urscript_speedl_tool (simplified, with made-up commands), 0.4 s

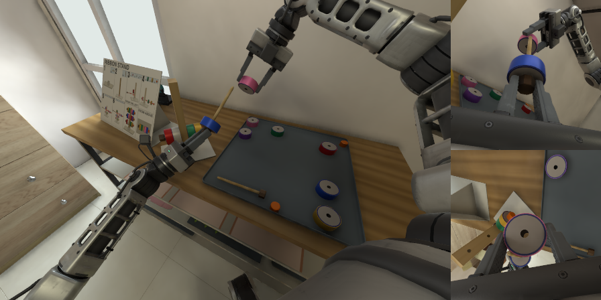R 74 154 481, -44 89 9, 87 45 -20, 56. L -61 255 359, 73 -35 59, 46 -39 -80, 22. Base. Head -23 42. Camera 416, 0 67 74, 100 0 0

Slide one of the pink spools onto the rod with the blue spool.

right: speedl(in_tool([-0.042, -0.081, 0.002, 0.25, -0.15, -0.15]), a=5)
right: rq_move(148)
left: speedl(in_tool([0.000, 0.000, 0.000, 0.00, 0.00, 0.00]), a=5)
left: rq_move(255)
set_base([0.000, 0.000, 0.000])
set_head([0.00, 0.00])
